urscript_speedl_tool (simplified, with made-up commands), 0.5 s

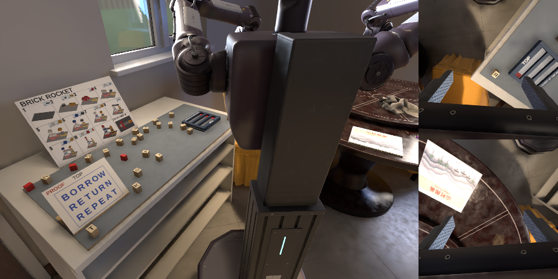R 645 303 922, 0 100 0, -100 0 -3, 110. L 148 327 1023, -1 100 0, -100 -1 1, 110. Base. Camera 582, -1 53 85, 100 1 0

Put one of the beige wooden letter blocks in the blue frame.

right: speedl(in_tool([0.000, 0.001, 0.000, 0.00, 0.00, 0.00]), a=5)
right: rq_move(0)
left: speedl(in_tool([0.002, 0.217, 0.169, 0.01, -0.01, 0.69]), a=5)
left: rq_move(168)
set_base([0.000, 0.000, 0.000])
